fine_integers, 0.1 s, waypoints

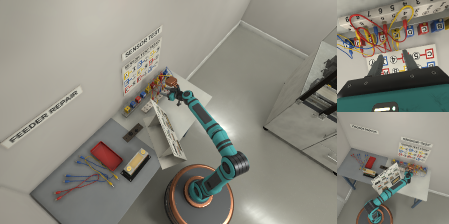R 762 -258 145, 90 6 -44, -8 100 -3, 52. Camera 302 538 1339, 22 -48 -85, -77 -62 15
76249,-25779,14493,-983,20213,162,5249

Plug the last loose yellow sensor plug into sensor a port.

74168,-22850,22662,-655,20750,426,5953
